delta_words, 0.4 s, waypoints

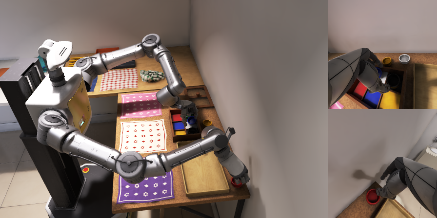R 290 934 693, 30 94 16, 46 0 -89, 17, tips 15 27 134, 17 73 135, 7 47 81, -11 43 71. L 108 933 1058, 19 97 -14, -71 4 -70, 39, tips 12 -13 134, 16 -89 135, 7 -47 81, -11 -44 72. Base. Camera 1805, -2 63 78, 100 4 0

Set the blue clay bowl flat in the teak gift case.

R right 0 tipaway 0 open 1t500500500i500500500m500500500r500499501 L left 7 away 22 tipaway 9 cw 24 open 1t500500500i500500500m500500500r500500500
